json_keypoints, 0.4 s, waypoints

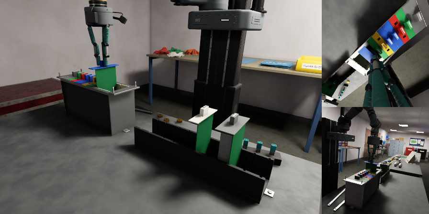R 552 -222 275, -1 0 -100, 1 -100 0, 19. Base. Camera 1069 476 408, -74 -57 -36, -62 79 2
{"arm": {"points": [552.9, -222.2, 394.9, 551.6, -202.4, 274.9, 552.0, -241.9, 274.9]}, "base": [0.0, 0.0, 0.000]}

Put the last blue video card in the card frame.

{"arm": {"points": [552.0, -221.4, 333.8, 551.6, -211.4, 213.8, 551.9, -231.4, 213.8]}}
